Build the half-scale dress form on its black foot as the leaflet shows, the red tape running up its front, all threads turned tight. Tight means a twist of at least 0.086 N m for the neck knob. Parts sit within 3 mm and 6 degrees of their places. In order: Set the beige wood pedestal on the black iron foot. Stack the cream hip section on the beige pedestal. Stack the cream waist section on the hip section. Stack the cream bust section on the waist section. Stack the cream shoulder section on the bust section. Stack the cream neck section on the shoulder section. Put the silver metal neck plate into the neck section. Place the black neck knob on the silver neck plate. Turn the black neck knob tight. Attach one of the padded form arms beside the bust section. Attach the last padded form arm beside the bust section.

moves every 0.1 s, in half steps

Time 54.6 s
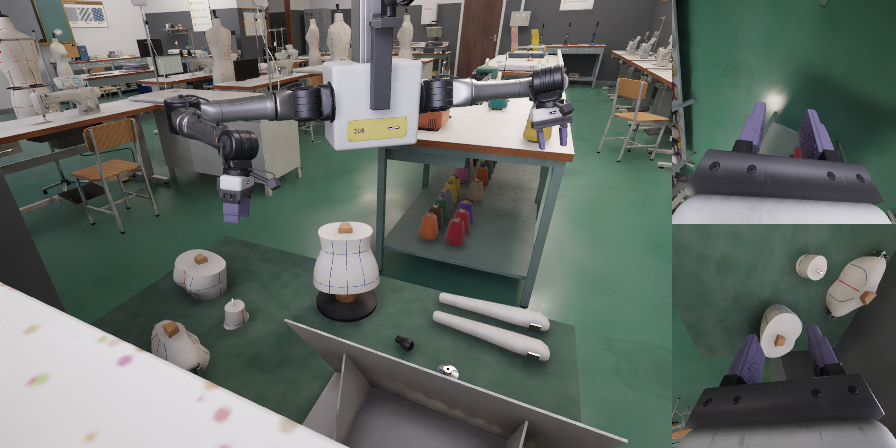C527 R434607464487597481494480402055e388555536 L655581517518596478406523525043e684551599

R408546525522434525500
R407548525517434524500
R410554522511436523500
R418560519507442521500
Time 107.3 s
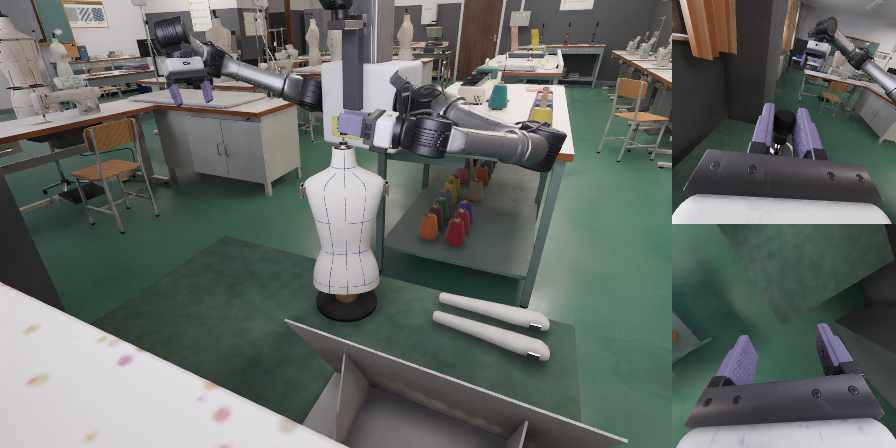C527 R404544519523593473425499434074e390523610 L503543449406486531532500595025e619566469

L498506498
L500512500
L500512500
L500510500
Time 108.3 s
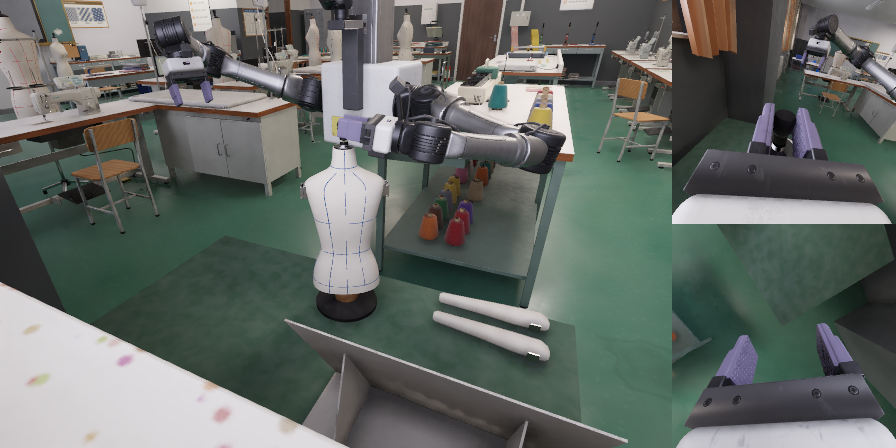C527 R404544519522593473425499434074e390523610 L503545449406486531532500595025e619567470

hold
hold
hold
hold
hold
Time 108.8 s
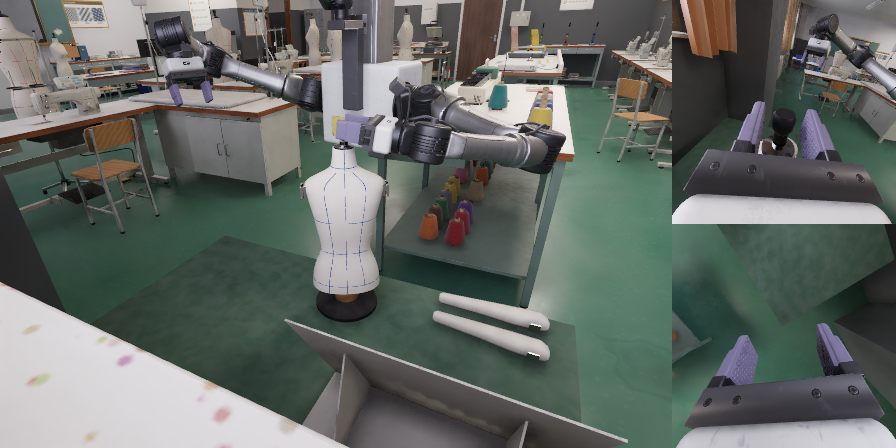C527 R404544519522593473425499434074e390523610 L503546449406486531532500595045e619567470

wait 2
R521504491498504500500 L500478500
R544508480494508501506 L500454500502500500500
R576514463488516500500e504490485 L500438500509502493500
R596518452484524500500e509482479 L500442500522502483500
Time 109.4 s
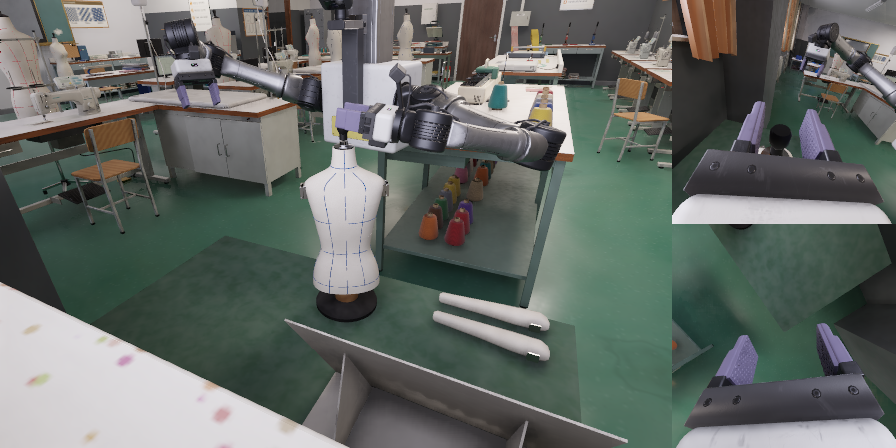C527 R412545515521592467421496439074e391522608 L503538449406487532532497595045e618564469

R612520446478528501500e512478472 L500460500540504470500
R616522446474530500500e517476461 L500482500555502458500
R616520446469532498500e522472455 L500494500560500449500
R615518444467532498500e531466443 L500496500561498447500
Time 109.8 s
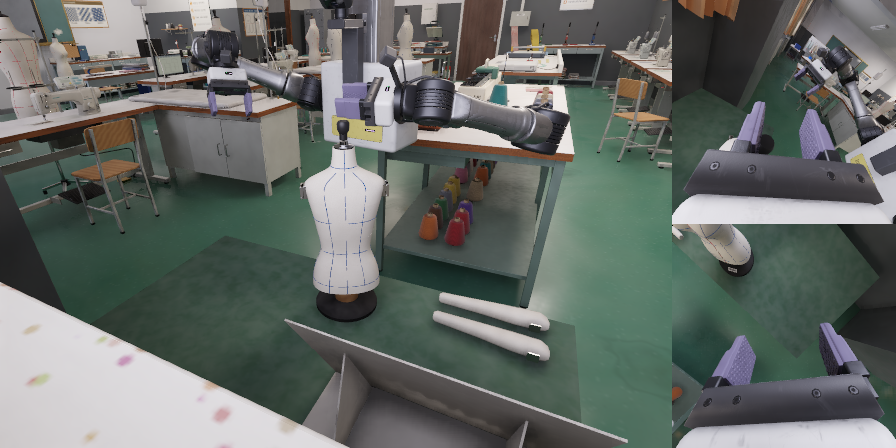C527 R435550504512585449410487458080e394517601 L503533449405502531527458586045e618555468

R615518444463532497500e537464434 L500498500559492445500
R615516444461532495500 L500498500557488444500
R613516444459532494500 L500500500554484440500
R613516444457530494500 L498500500552480438500
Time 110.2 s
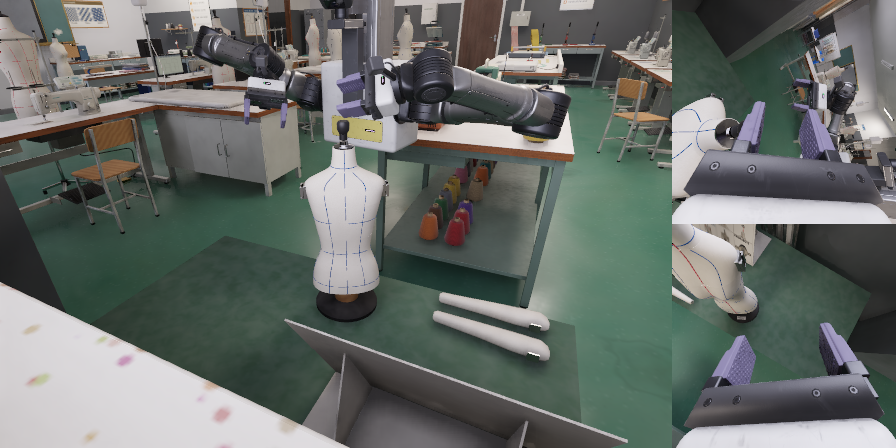C527 R458553493499569427403482484080e403511585 L503533449409528530497422562045e615546467

R614514446457528494500 L500500500548474439500
R616514446459526494500 L500500500544470439500
R616514446458524492500e592528376 L502502500540464440500
R618516446460520489500e603532383 L500502500538460438500e466438499
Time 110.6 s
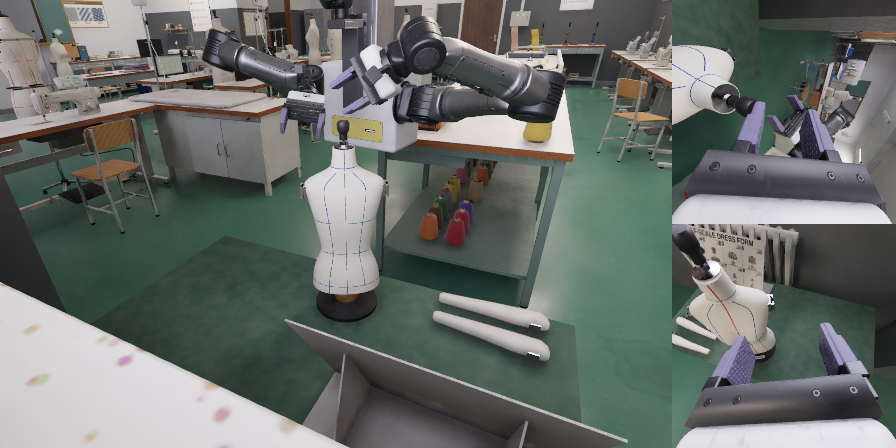C527 R482557481487546412401486508080e418514560 L503533449421556526452418530045e610536466

R616516446464518489500e611536394 L500502500534456439500
R610516445468516490500e614542406 L498502500530454441500
R587516442475512491500e599540428 L498506500529450444500
R560512439481508493500e574534451 L500506500525446446500
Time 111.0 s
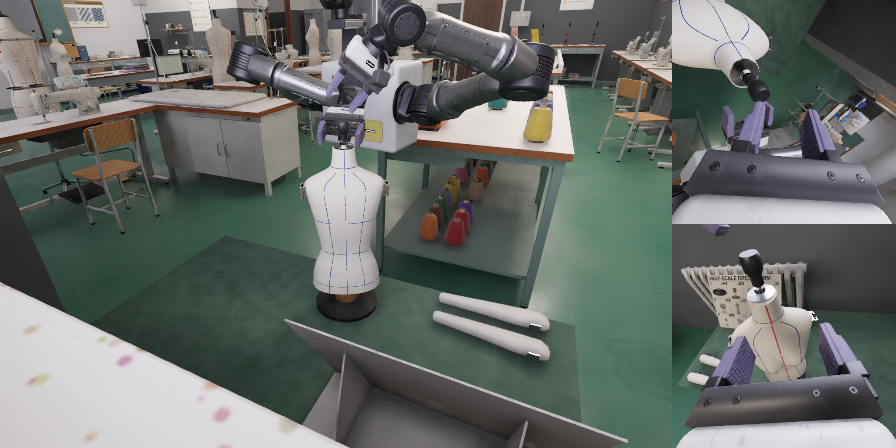C527 R504560470479526406402496521080e440522541 L503533449443580519418443492045e602523467

R528506442487506496500 L500508500521442449500
R505502449494504499500 L498508500518438451500
R496500468 L500508500514434454500
R494500487500500500500 L500508500510432456500e458448516
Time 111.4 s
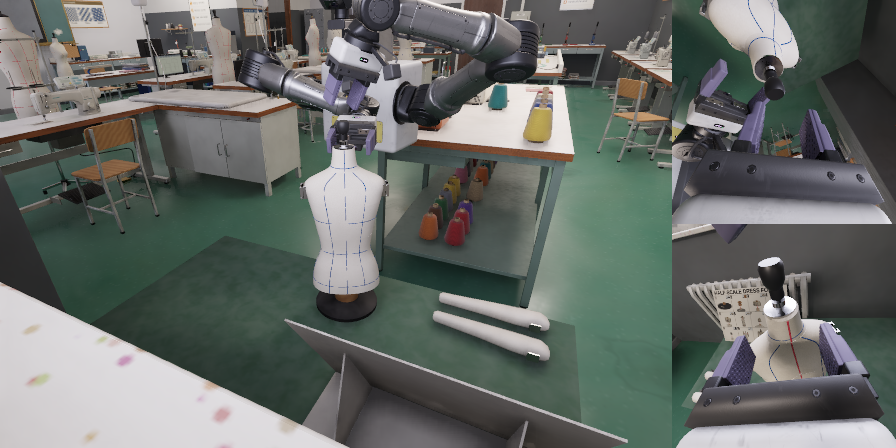C527 R507561460476521405403500524080e447527536 L503535449467594511417477449045e593513469

L502510500507430461500e460450518
R498500500 L504510501505428463500
L504512499502428467500
L504510499498432472500
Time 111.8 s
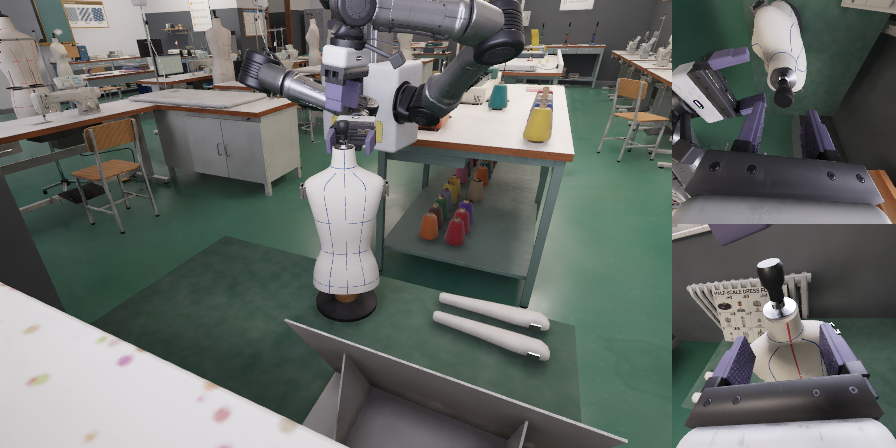C527 R507561459477521405403500524080e447527536 L504537449490599504449498414045e585505472

L502508498497444480500
L502506500496460486500
L502504500499480494500
L500500500500494498500
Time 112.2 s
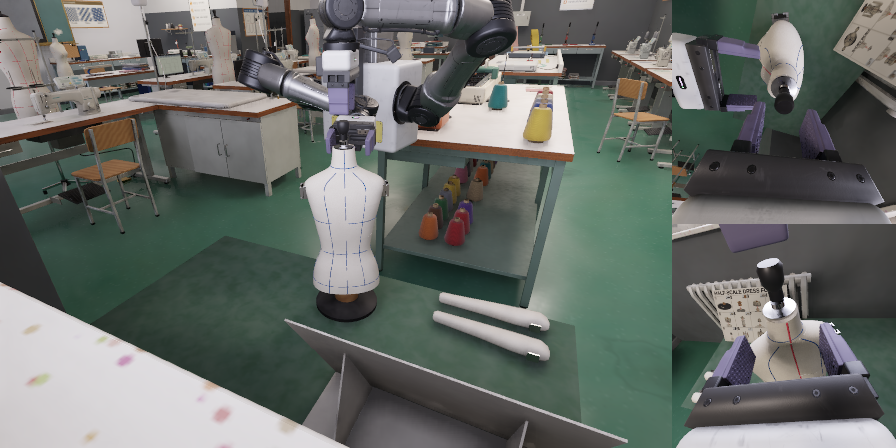C527 R507561460477521405403500524080e447527536 L504538449500600500477500403045e581501474

hold
L500500500
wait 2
R502500500
hold
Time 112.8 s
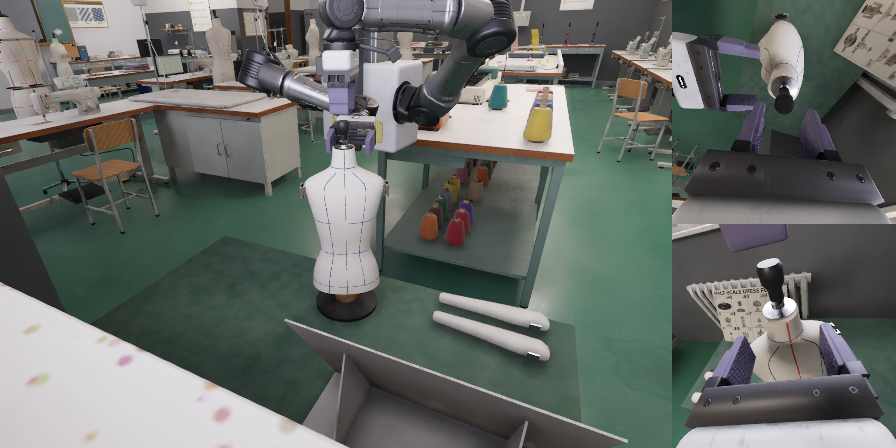C527 R507561459477521405403500524080e447527536 L504538448500600500477500403045e581501474

hold
hold
R496500484 L500512500
R494500469 L500522500
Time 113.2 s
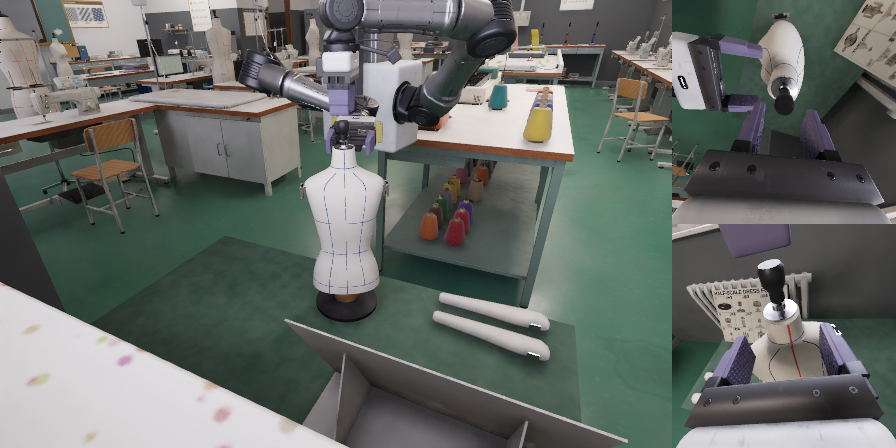C527 R507561458477521405403500524080e447527536 L504540448500600500477500403045e581501473

R490500453498500500500e507508495 L500536500
R487500447e509508495 L500540500
R487500451e509508495 L500538500
R491500463 L500528500
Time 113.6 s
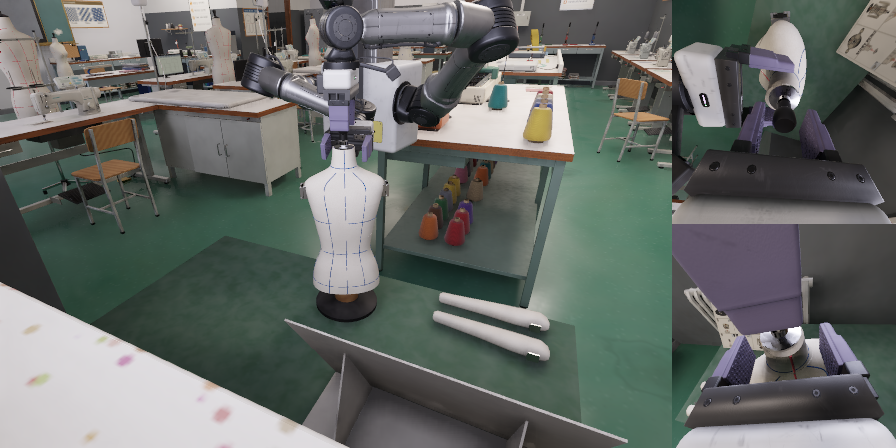C527 R504561448477520405403500524080e449529535 L504547448500600500477500403045e582504472

R495500478 L500516500
hold
hold
R500500502500500500460 L500500500500500500476
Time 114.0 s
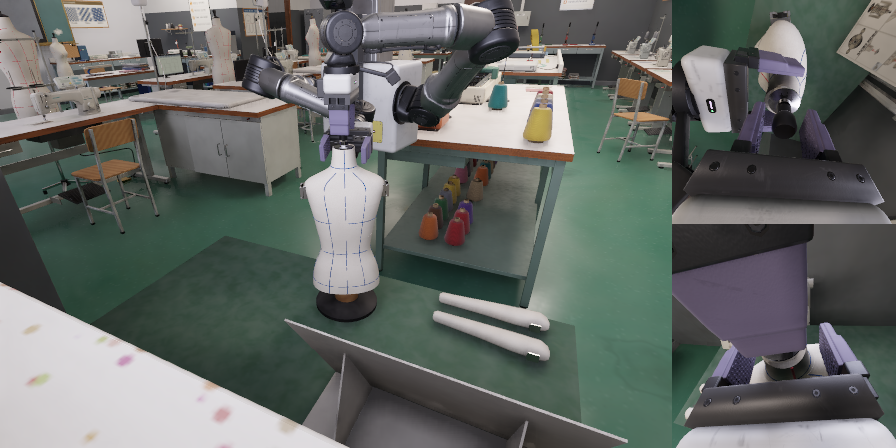C527 R504561446477520405403500524080e450530534 L504549448500600500477500403045e582505471

R500500500500500500460
R500500500500500500460
hold
R500500500500500500460
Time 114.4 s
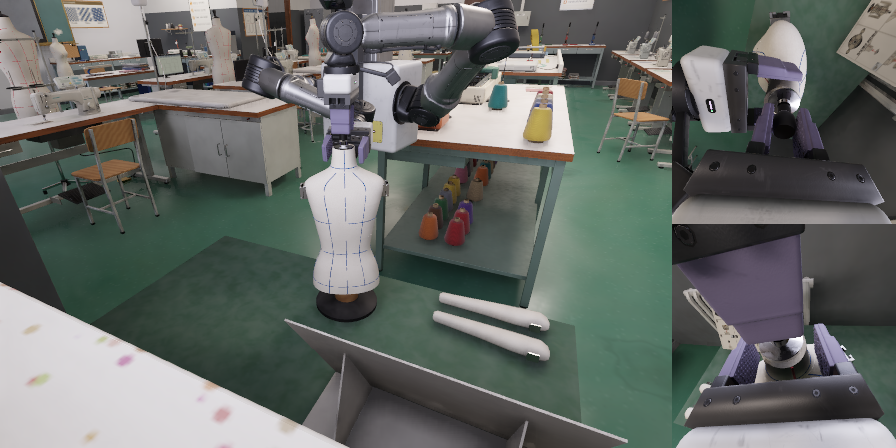C527 R504561446477520405403500524064e450530534 L504549448500600500477500403026e582505471

R500500500500500500460
R500500500500500500460
R500498500500500500490
R500498500500500500490
R500498500500500500490
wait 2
